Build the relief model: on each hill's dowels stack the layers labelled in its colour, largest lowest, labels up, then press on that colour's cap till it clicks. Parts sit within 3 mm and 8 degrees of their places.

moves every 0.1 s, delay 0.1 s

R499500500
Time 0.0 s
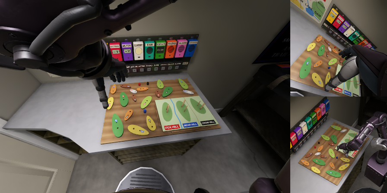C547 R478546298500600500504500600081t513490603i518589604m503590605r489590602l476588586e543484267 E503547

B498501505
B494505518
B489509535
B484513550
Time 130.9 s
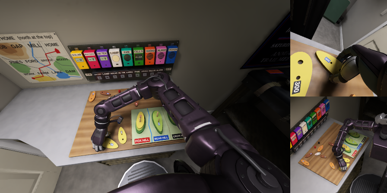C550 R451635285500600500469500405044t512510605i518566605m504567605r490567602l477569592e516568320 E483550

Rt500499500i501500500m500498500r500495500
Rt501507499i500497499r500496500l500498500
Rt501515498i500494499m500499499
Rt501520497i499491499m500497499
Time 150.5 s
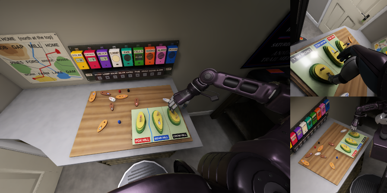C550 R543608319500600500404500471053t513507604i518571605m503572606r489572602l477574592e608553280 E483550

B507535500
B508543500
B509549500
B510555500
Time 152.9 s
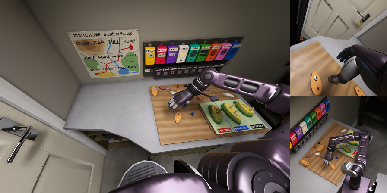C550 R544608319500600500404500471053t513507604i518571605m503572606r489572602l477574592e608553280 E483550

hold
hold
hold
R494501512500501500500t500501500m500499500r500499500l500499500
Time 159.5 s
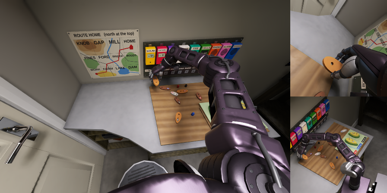C550 R519608376500600500400500493033t510517607i520563605m502563605r489572602l477573592e566553319 E483550

R499493498e501492500
R499485499e500484500
R500477499e500478500
R499472499e501475500
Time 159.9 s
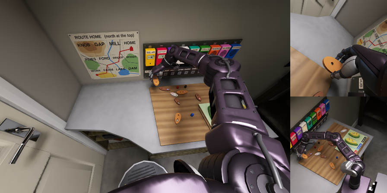C550 R519607375500600500400500493033t510517607i520563605m502563605r489572602l477573592e566552319 E483550

R499471499e501474500
R499473498e501475500
R500474498e501475500
R500475499e501476500
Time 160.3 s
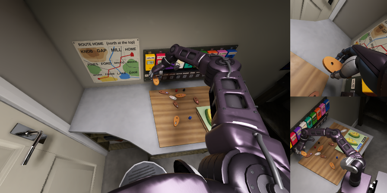C550 R519606376500600500400500493033t510517607i520563605m502563605r489572602l477573592e566553319 E483550

R499475499e500476500
R499474499e500475500
R499475498e500475500
R499477498e500476500
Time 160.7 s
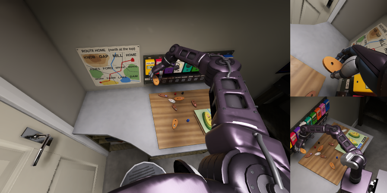C550 R519606376500600500400500494033t510517607i520563605m502563605r489572602l477573592e566553319 E483550

R499482498e500480500
R500490499e500488500
hold
R499499499
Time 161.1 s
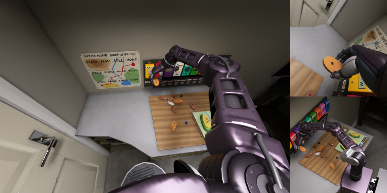C550 R519608376500600500400500493033t510517607i520563605m502563605r489572602l477573592e566553319 E483550

hold
hold
hold
R506500496500505500500
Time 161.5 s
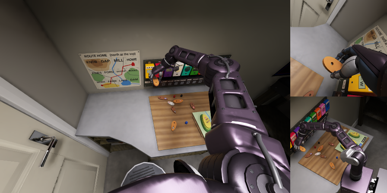C550 R519608376500600500400500493033t510517607i520563605m502563605r489572602l477573592e566553319 E483550

R512503493500511500500
R520505491500516501500
R524505489500518501500
R526505488500520501500
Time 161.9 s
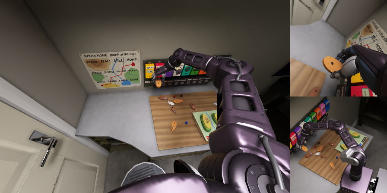C550 R525610373500600500400500509033t510517607i520563605m502563605r489572602l477573592e573552316 E483550

R525505488501520501500
R525506488500520500500
R525506489500520500500
R525506489500521501500e524494477
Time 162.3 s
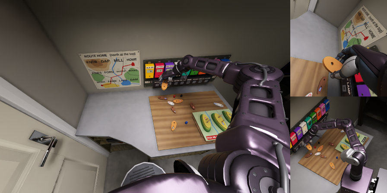C550 R535612369499600500407499537033t510517607i520563605m502563605r489572602l477573592e586551308 E483550

R525507488500521501500
R525506488500520500500
R525506488500520500500
R525506488499520501500e520505476
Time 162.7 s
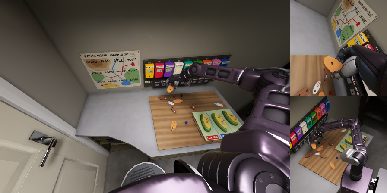C550 R546615365498600501421498562033t510517607i520563605m502563605r489572602l477573592e596550299 E483550

R526507488499521501500e518507476
R525507489500521500500e517507477
R525507489500521500500e515507478
R525506489499520500500e512507478
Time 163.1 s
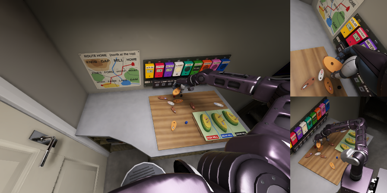C550 R556618361498600501442498581033t510517607i520563605m502563605r489572602l477573592e603552290 E483550

R525506489499520501500
R525506489500521501500
R525507489500521500500
R525507488499521500500
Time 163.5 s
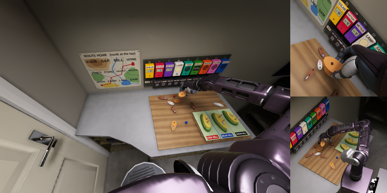C550 R567620357497600501467498595033t510517607i520563605m502563605r489572602l477573592e608554281 E483550

R525507488499521501500
R525506489499521501500
R524507489499520500500
R524507489499520500500
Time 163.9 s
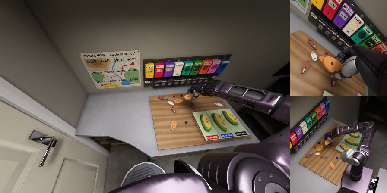C550 R576623353496600501492498600033t510517607i520563605m502563605r489572602l477573592e611556274 E483550

R525507489499521501500
R525507489500521501500
R525507489500520500500
R524507489499520500500
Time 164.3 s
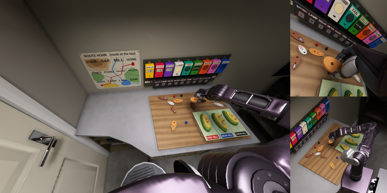C550 R588626348495600502524499597033t510517607i520563605m502563605r489572602l477573592e612557269 E483550

R525507489499521501500
R525507489499521501500
R525506489499520500500
R524506489499520500500
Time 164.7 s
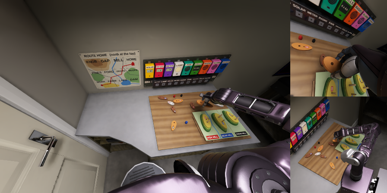C550 R598629344494600502551501586033t510517607i520563605m502563605r489572602l477573592e613557266 E483550

R524506489499520500500
R525507489499520501500
R525507489499520501500
R525507488499521501500
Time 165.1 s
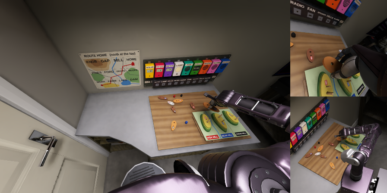C550 R609632340494600502573503569033t510517607i520563605m502563605r489572602l477573592e613558264 E483550

R524506489499520500500
R524506489498520500500
R524506489498520501500
R524507489499521501500e499496508
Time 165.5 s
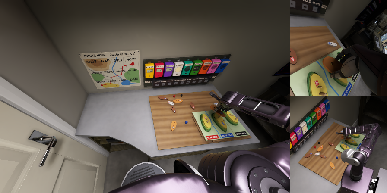C550 R618635336494600502587504548033t510517607i520563605m502563605r489572602l477573592e613557265 E483550

R524507489499520500500
R524507489499520500500
R523507490499519501500
R516506493499513500500
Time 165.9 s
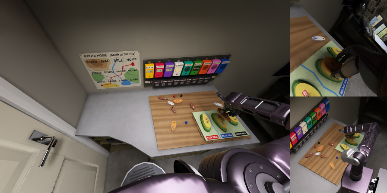C550 R629638331493600503598507518033t510517607i520563605m502563605r489572602l477573592e613557267 E483550

R508506496499507500500
R502505498
R500505499500501500500
hold
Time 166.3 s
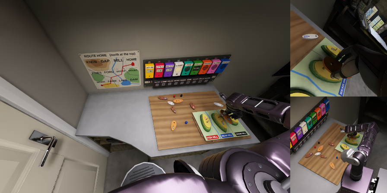C550 R633641329492600502599507509033t510517607i520563605m502563605r489572602l477573592e612557270 E483550

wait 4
R498500500
hold
hold
R499499500
hold
hold
R499501500499501500500
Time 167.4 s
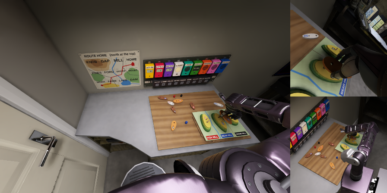C550 R633642329492600503599507509033t510517607i520563605m502563605r489572602l477573592e612557270 E483550

R499502500
R499504500499501499500
R499506500
R499508500
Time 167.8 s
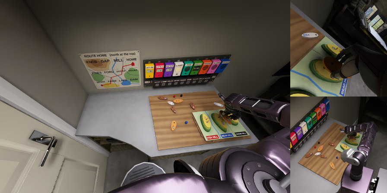C550 R633643330493600501600507507033t510517607i520563605m502563605r489572602l477573592e611557272 E483550

R499509500
R499509500
R499509499
hold
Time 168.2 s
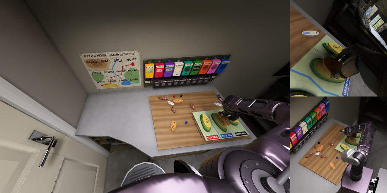C550 R633647330493600501600507507033t510517607i520563605m502563605r489572602l477573592e610558275 E483550

hold
R499500499
hold
hold
R499503500
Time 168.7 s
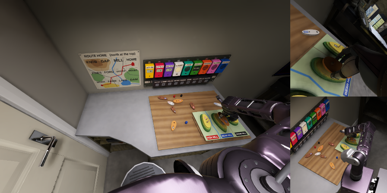C550 R633648329493600501600507507033t510517607i520563605m502563605r489572602l477573592e610558276 E483550

R499507500
R499510500
R498510500
R498508500
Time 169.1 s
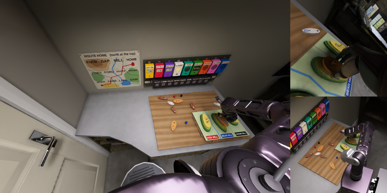C550 R633651330493600501600507507033t510517607i520563605m502563605r489572602l477573592e609558278 E483550

R499506499
hold
R499500499
hold
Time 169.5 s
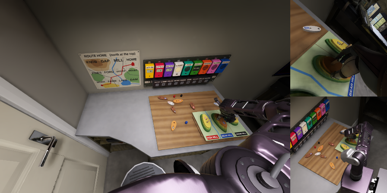C550 R633654329493600501600507507033t510517607i520563605m502563605r489572602l477573592e608559280 E483550

R499499500
hold
Rt496490498i501511500m500509500
Rt495481497i501512500
Rt496476496i500512500m500510500
Rt498486497i499506500m500507500
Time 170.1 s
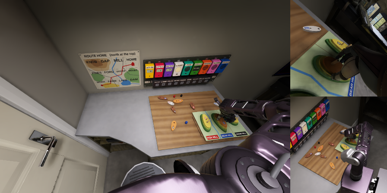C550 R633654330493600501600507507047t507510606i521570606m502569605r489572602l477573592e608559280 E483550

Rt500499499i498500500m501501500
Rt501508500i498497499
Rt501509501i498497500m501497500
hold
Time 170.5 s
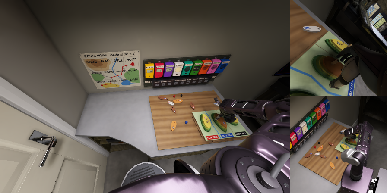C550 R633654330493600501600507507061t505501603i519574605m503574605r489572602l477573592e608559280 E483550

Rt500504500i499499500
Rt500502500
hold
hold
R499486499t507501501i500499500r500499500
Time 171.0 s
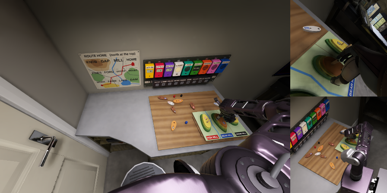C550 R633654330493600501600507507052t506507604i518572605m503572605r489572602l477573592e608559280 E483550

R498473500t507507500i500496500m500498500
R497466500t505500500i500499500m500500501
R494469502500498500500t501500500m500499500
R487479507500495500500t500498500i500501500
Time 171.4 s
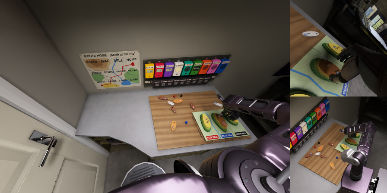C550 R632644330493600501600507507048t512510604i518570605m503571606r489571602l477573592e610557274 E483550

R477490513501492500500
R465497521501488499500
R455500527501484499500
R449501530501482499500
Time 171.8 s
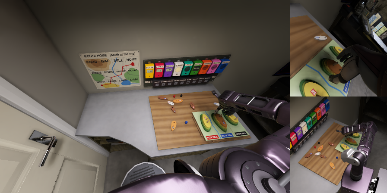C550 R622640336494600501598506520049t512509604i518570605m503571605r489571602l477573592e611557273 E483550

R449502530501481499500
R450503529500481499500
R449503529500481499500e484508528
R449503529501482499500
